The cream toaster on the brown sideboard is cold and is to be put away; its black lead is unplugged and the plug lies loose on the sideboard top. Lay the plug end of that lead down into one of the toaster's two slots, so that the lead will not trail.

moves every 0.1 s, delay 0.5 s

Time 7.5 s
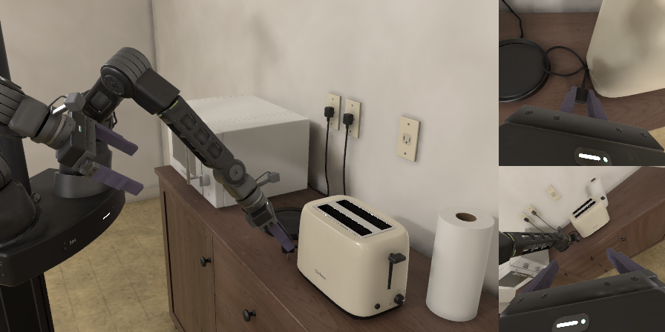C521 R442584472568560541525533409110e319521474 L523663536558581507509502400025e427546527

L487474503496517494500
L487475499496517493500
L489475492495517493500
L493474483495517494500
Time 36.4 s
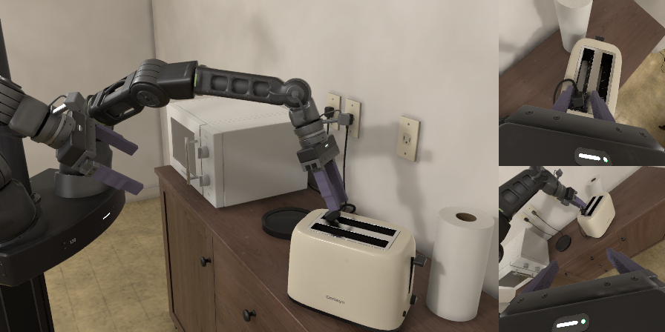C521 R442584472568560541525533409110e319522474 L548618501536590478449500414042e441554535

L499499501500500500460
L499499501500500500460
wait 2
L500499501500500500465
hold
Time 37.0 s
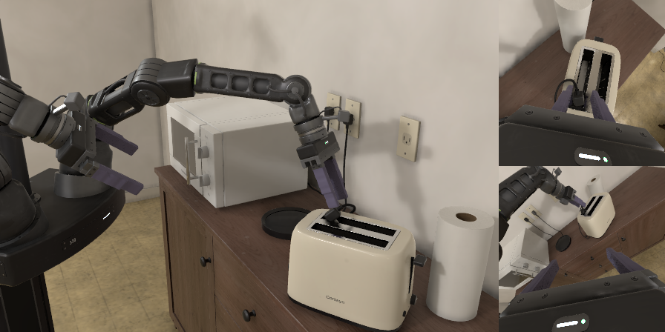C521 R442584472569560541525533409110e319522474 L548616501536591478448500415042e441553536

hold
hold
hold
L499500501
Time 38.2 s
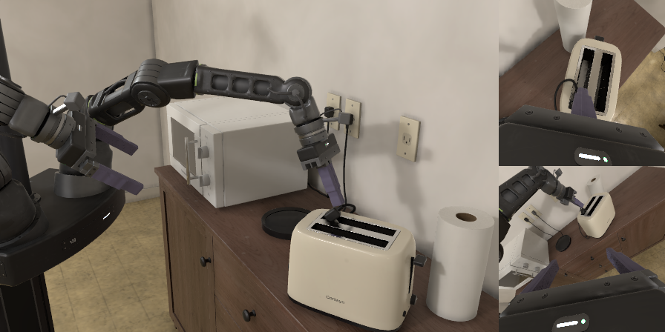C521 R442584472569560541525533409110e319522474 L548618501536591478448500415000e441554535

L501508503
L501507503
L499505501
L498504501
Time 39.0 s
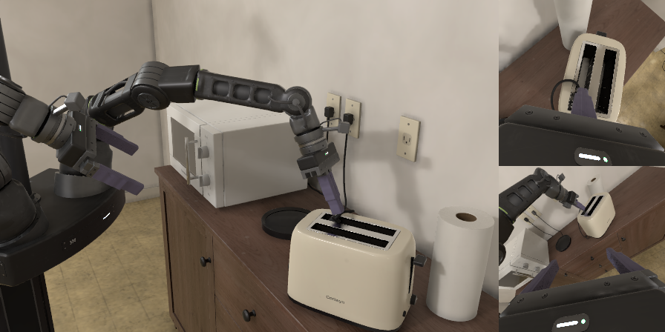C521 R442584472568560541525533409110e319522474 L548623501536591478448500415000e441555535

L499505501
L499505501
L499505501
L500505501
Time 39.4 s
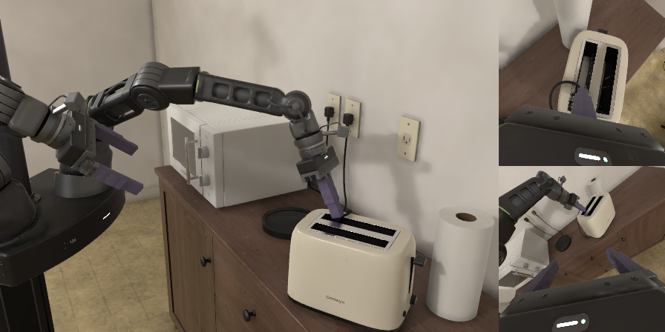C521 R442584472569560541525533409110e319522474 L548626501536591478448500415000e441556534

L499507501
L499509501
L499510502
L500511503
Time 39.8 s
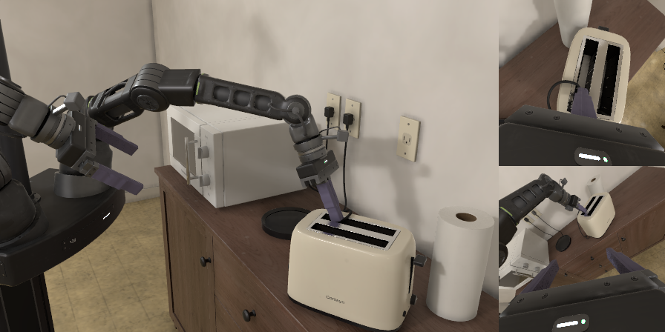C521 R442584472569560541525533409110e319522474 L548628501536591478448500415000e441556534

L499512503
L499514504
L500511504
hold
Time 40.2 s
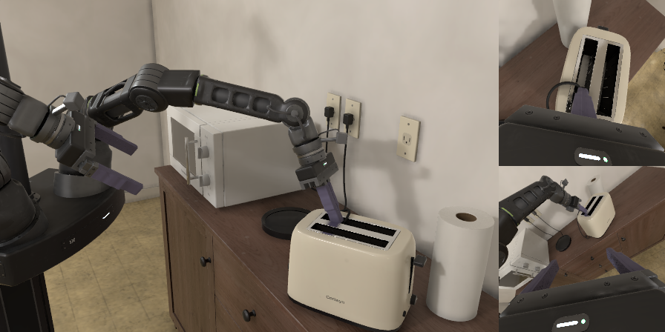C521 R442584472569560541525533409110e319521474 L548629500537590477448500415000e441556533

hold
hold
R508507500499499499460 L501500505
R519516499498497499460 L501496505
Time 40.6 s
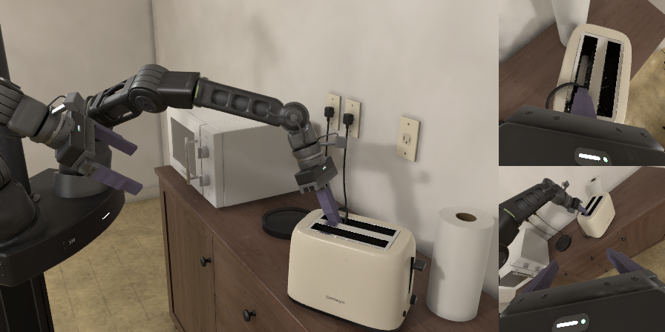C521 R442584472569560541525533409110e319521474 L548631500537590477447500415000e441557533

R529525498496495499460 L502490504
R534531498495494498500 L502485504
R537534497495494497460 L500481502
R538534496495494497460 L498477502500500500540
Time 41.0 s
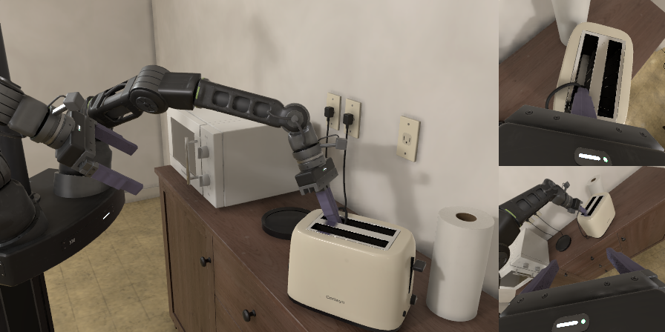C521 R443585472569560541525533409110e319521474 L548632500536590477447500415000e441557533

R538535496495494497460 L496471503499500498540
R538535497495494497460 L493466504497500495540
R538534497495494496460 L487467508494499492540
R538534496495493496460 L481471512493499489540
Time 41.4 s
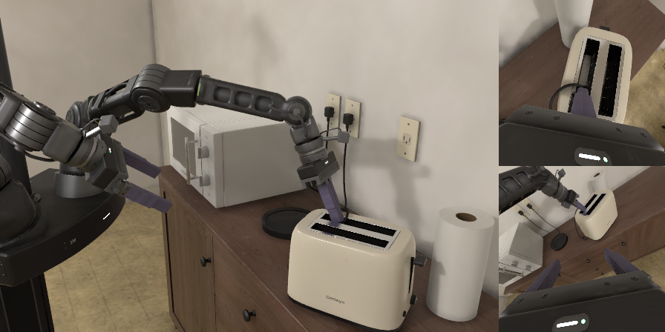C521 R456597471566561543534528410095e335517462 L549627501536591478448500415000e442557534

R538534496495493497460 L479475513493500487540e460458511
R538534496495494497460 L479478513493500488540
R539534496495494497464 L483484512494499491540
R539534497495494497500 L488489509496499493540
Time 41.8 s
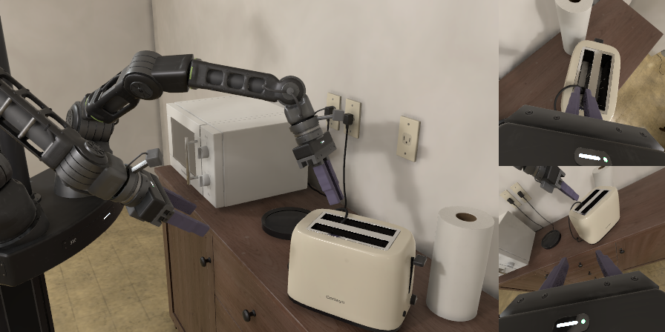C521 R474613469564562546544520412059e361518452 L547615503541588475448500415016e437549535

R539534497495494497500 L494495504498500496540
R539534496495495497500 L497498501499500499540
R538535499495495497500 L499500501500500501536
R536536503496496497500
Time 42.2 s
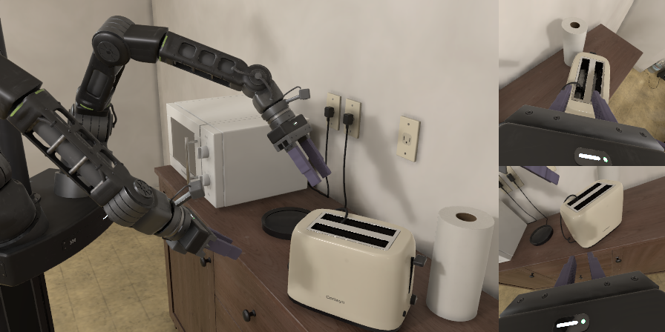C521 R491629468561563548554512417023e385527445 L538604508557575466448500414052e420530540

R532537510498498498500
R527537516
R521530516499500499500
R514521513
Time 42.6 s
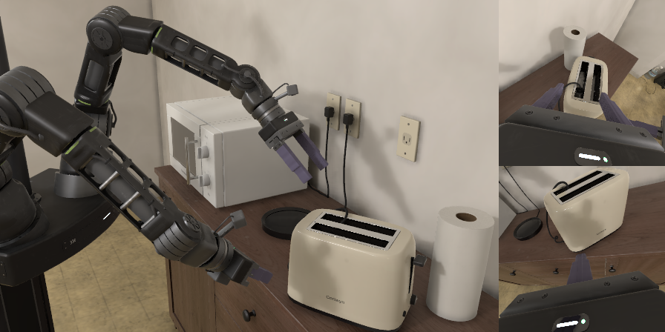C521 R509645466558564550562504422000e404543443 L536602509560571464449500414088e416524546

R507510507
R502502502500501499500
hold
hold
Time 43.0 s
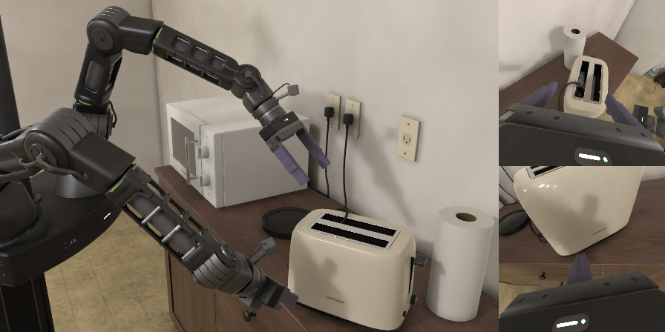C521 R522662471557565550565501424000e418561446 L536602509560572464449500414110e416525546

hold
hold
hold
R499498501
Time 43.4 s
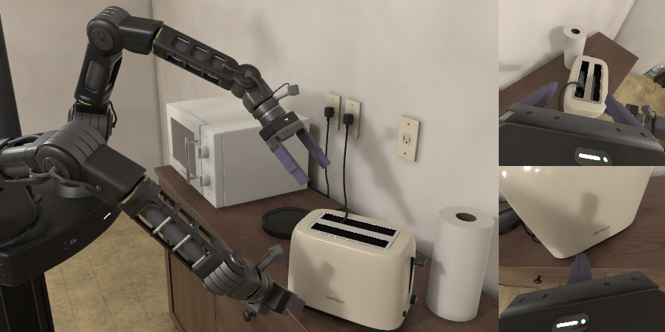C521 R525666474558564550565500424000e421567447 L536602509560572464449500414110e416525546

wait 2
R499499500
hold
R501499503
R504499509
R505500514500501500500
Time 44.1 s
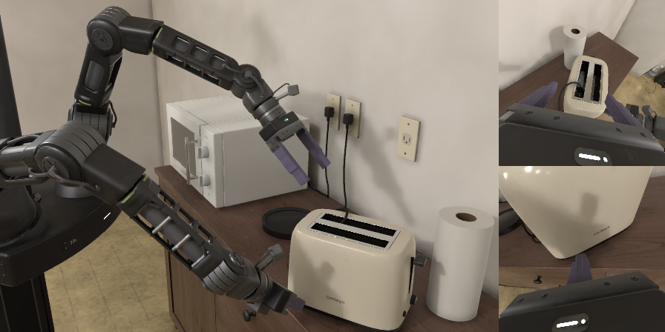C521 R525666474558564550565500424000e421566447 L536602509560572464449500414110e416525546

R503500516500502500500
R500499517500503500500
R498498517500504500500
R498498523500503500500
R498498522500504500500 L499499502
R498498522501504499500 L499499501
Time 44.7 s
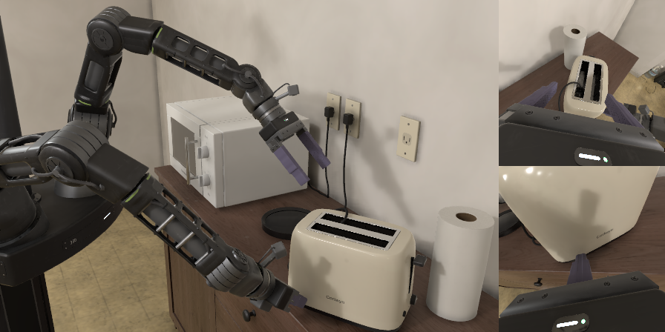C521 R527666477559564549564500424000e422567449 L536602509560572464449500414110e416525546

R499498521501503499500
R500499521500503500500
R500499521500504500500 L499499501
R500500521501504500500
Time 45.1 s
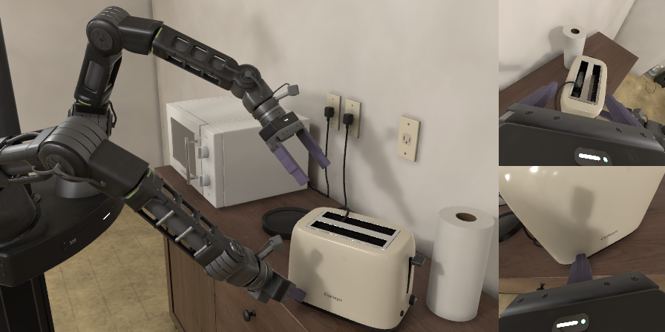C521 R526666483561565545560500420000e422565449 L536602509560572464449500414110e416525546

R499501521501503500500
R500500521501503500500e493539477
R501499520501503499500
R501499520501503499500
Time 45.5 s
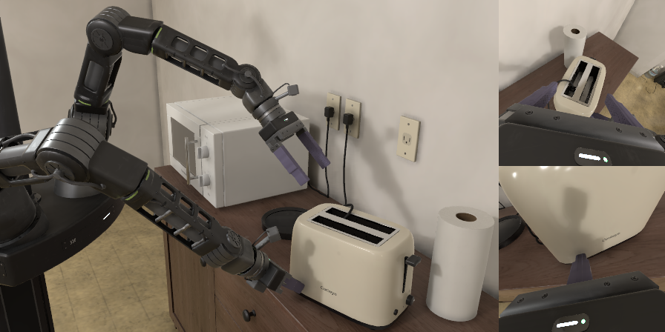C521 R526666491564565541554499416000e421566447 L536602509560572464449500414110e416525546

R502498520501503500500
R502498520500503500500
R502498518500502499500
R500498513501501499500
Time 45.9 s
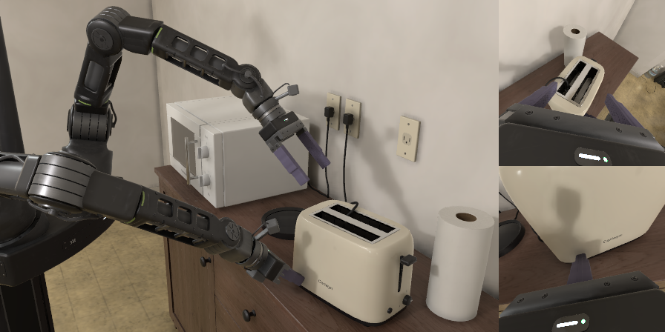C521 R527666499567565536548500412000e419579438 L536602509560572464449500414110e416525546

R498498508 L499499501
hold
hold
R492493503 L495494504
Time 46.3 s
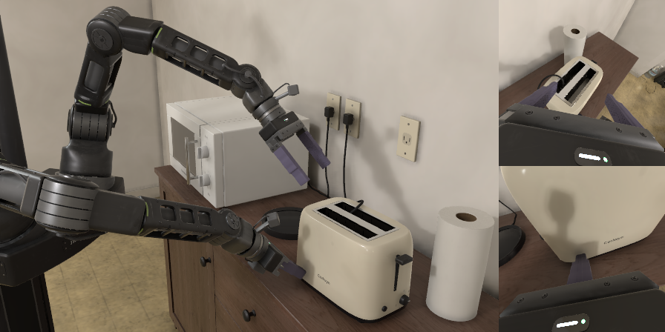C521 R529666506569565532542499409000e420587438 L536602509560572464449500414110e416525546

R484486500501499500540 L491489506
R477477495500499500540 L487486507
R474474489500499500540 L487486507
R474472488500499500540 L489487507
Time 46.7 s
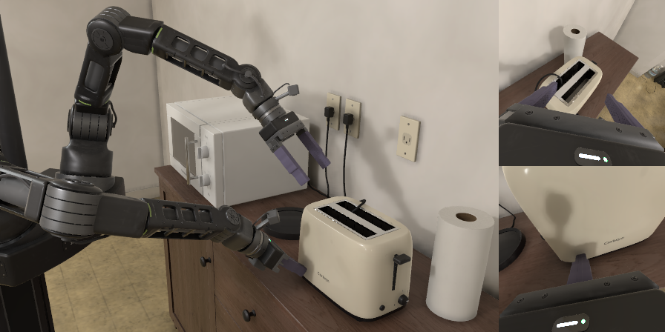C521 R530666508570565530540499408000e421589439 L536602509560572464449500414110e416525546

R475470488500500500540 L489487507
R475470489500500500540e478476484 L489487506
R476471490500500500540 L490489505
R480476492500500500540 L494494504
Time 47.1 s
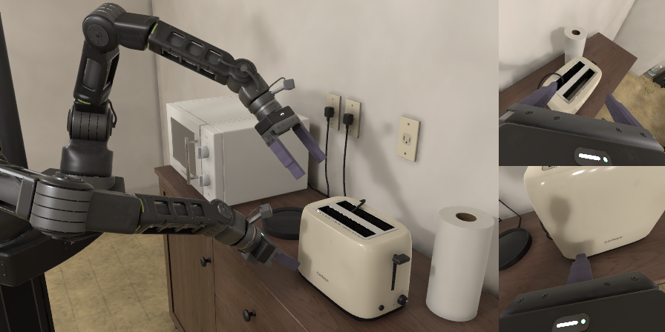C521 R524661507570564531541500409000e417584435 L533598511560571464449499414110e412522548

R485482494500500501540 L498498502
R493491497500500501540
R498497500500500500540
R499499501500500500540
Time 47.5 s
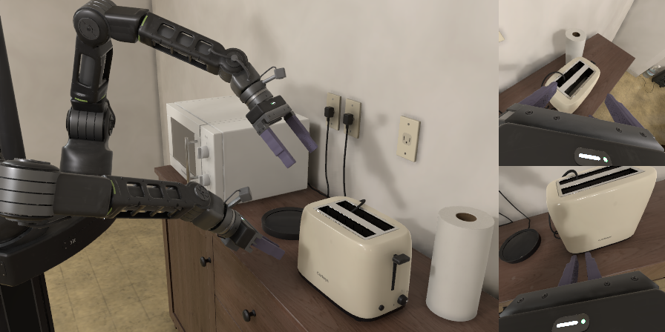C521 R513648502570564531541499409023e408574426 L528593514560571464449499414110e407519551

R499499500500500500540
R499499500500499500533
hold
hold
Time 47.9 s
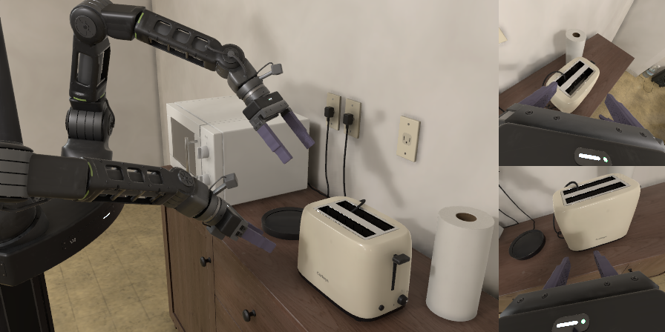C521 R507640499570565531541500409059e401566424 L527591515560572464449500414110e405519551

L498499501
hold
L499499501
hold
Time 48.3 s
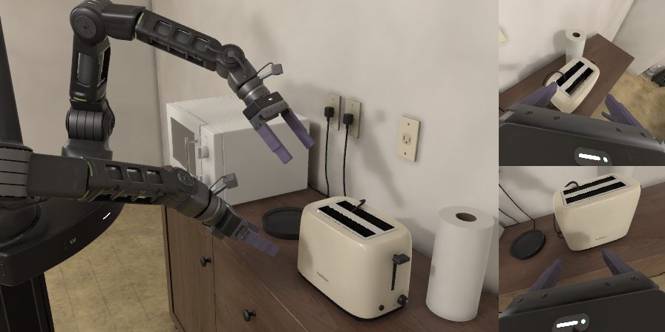C521 R507640499570565532541500409095e401566424 L527591514560572464449500414110e405519551

hold
hold
hold
hold
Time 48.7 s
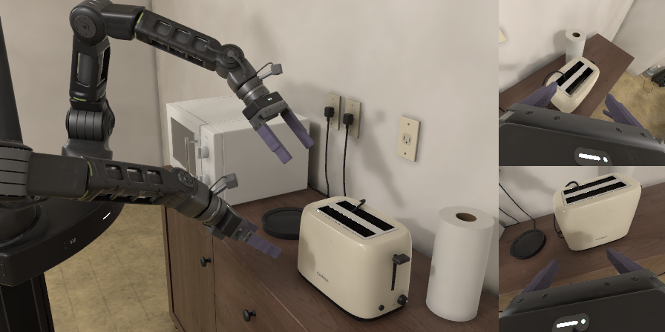C521 R507640499569565532542500409110e401565424 L527591515560572464449500414110e405519551

hold
hold
hold
hold
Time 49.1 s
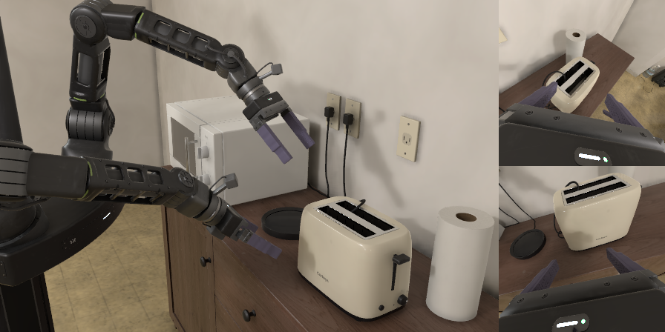C521 R507640499569565532542500409110e401565424 L527591515560572464449500414110e405519551

hold
hold
hold
hold
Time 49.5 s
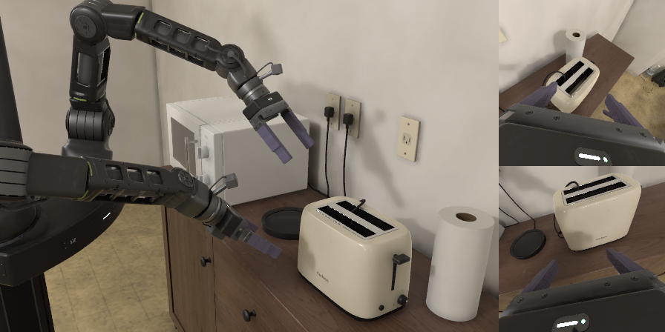C521 R507640499569565532542500409110e401565424 L527591515560572464449500414110e405519551

done
